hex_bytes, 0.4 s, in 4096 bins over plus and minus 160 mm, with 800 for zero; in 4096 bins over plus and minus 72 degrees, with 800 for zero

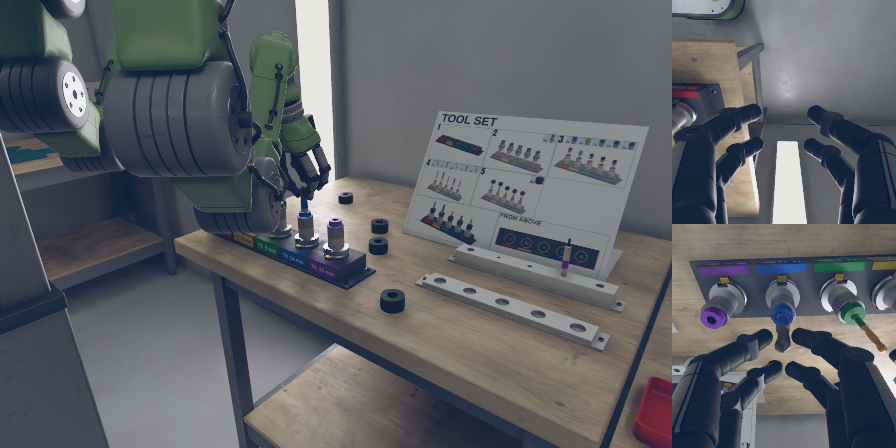R -65 268 852, 17 97 20, -75 0 66, 17, tips 18 -18 146, 18 15 147, -18 8 146, -18 -10 146. L -439 265 1089, 9 99 10, -75 0 67, 42, tips 18 29 146, 18 -29 146, -18 -29 147, -18 29 147. Base. Camera 425, -1 38 93, 100 4 0

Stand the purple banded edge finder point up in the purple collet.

7DB80178C800800800CDC8008107FD8008107F08008537FF8007C57FF800800800800800800A9D800800800800800800800800800800800800800800800
